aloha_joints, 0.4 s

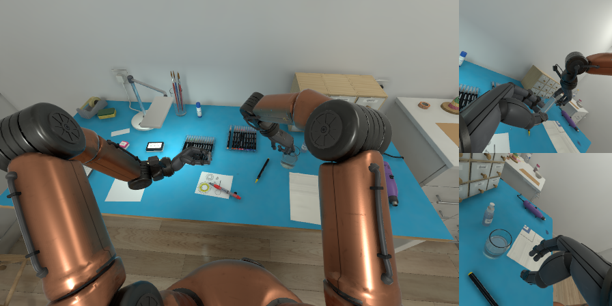R joints -15 54 3 78 125 -83 -28, 550 -143 921, 16 -3 -99, -28 -96 -2, 28, tips 13 19 104, 20 59 105, 5 60 105, -8 34 56. L joints 21 43 -6 117 -91 -74 101, 450 107 961, -16 -99 -4, -99 16 0, 6, tips 13 -28 105, 20 -47 105, 5 -46 106, -9 -37 47. Torso joints 73. Camera 58 7 1459, 65 5 -76, 8 -100 0
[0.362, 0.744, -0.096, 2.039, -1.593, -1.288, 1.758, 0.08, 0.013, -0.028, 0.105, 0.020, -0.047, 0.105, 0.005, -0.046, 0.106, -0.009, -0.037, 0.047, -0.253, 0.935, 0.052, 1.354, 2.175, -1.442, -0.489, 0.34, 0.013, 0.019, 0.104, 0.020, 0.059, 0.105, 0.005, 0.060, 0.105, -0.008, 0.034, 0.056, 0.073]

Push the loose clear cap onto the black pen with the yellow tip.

[0.378, 0.757, -0.093, 2.024, -1.605, -1.322, 1.778, 0.00, 0.013, -0.039, 0.101, 0.019, -0.043, 0.103, 0.005, -0.041, 0.103, -0.009, -0.037, 0.047, -0.259, 1.186, 0.081, 1.127, 2.267, -1.531, -0.444, 0.35, 0.013, 0.019, 0.104, 0.020, 0.060, 0.105, 0.005, 0.059, 0.105, -0.008, 0.033, 0.056, 0.073]
